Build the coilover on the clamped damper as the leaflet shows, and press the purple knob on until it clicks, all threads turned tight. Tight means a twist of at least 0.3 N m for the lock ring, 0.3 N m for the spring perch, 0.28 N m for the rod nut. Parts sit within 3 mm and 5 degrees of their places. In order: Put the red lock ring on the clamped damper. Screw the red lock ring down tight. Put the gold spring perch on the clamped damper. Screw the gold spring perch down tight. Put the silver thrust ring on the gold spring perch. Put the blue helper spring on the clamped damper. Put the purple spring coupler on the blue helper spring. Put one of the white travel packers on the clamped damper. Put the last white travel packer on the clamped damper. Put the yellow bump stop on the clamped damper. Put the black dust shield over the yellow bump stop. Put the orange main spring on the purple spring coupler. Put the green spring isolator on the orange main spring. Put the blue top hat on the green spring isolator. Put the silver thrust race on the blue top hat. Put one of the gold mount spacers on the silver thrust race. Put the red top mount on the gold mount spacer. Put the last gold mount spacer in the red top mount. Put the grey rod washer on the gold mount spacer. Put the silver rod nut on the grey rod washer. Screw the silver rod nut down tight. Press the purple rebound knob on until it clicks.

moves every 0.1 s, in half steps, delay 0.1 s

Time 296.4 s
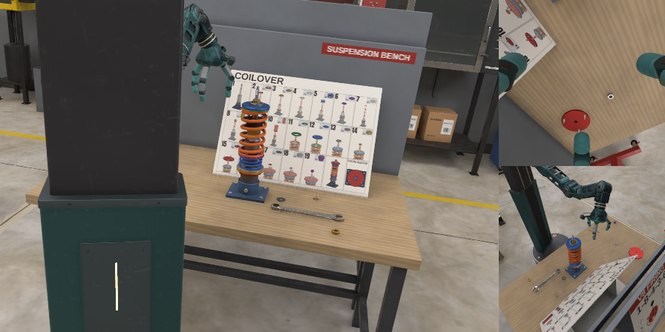C523 R476603628499600499405499470112t500436653i556532652m444532652e454566562

R392564498500486500500
R392562494500484500500
R393562488500484502500
R393564482500484502500
R394562474500486500500
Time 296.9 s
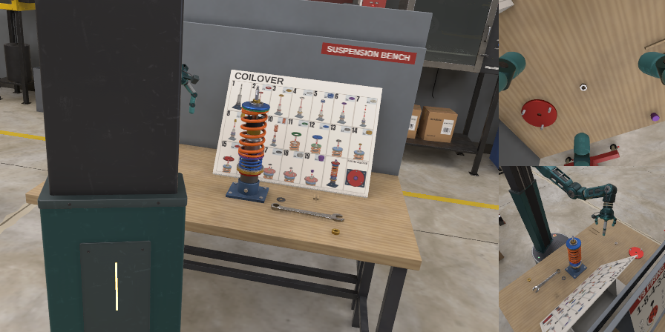C523 R447620626499600500410499457114t500435653i556532652m444532652e438579557

R394562468500484500500
R397562464500484500500
R399564459500484502500
R402562451500484502500
R405562445500484500500
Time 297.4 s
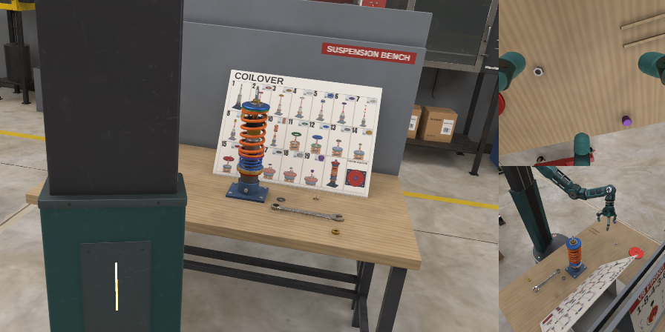C523 R419636617500600500417499444114t500435653i556533652m444532652e425591547

R409560439500484500500
R414560434500482500500
R420556432500482500500
R430552435500484500500
R449540447500488502500
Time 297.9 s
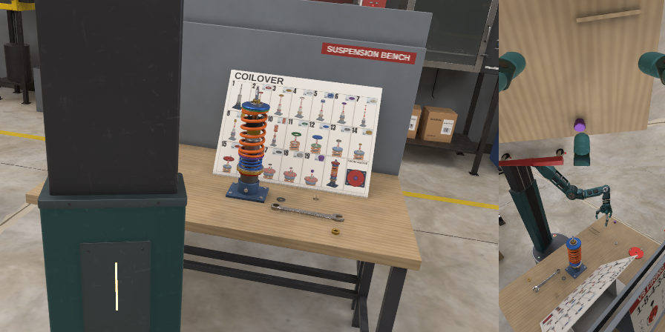C523 R396652600500600500427500432114t500435653i556533652m444532652e416602532

R467526465500492502500
R484512482
hold
R500500500
hold
hold
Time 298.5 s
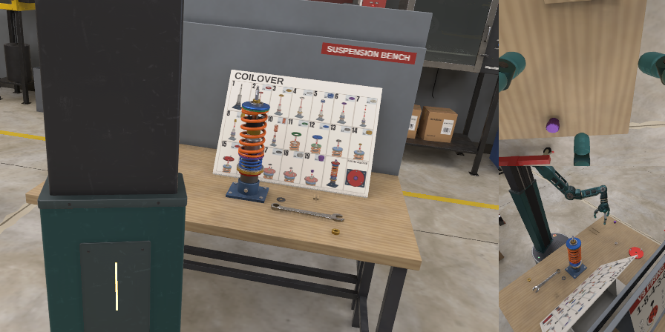C523 R390657593500600500430500428114t500435653i556533652m444532652e414606526

B506500498
B515500493
B526500489
B537500485
B547499481
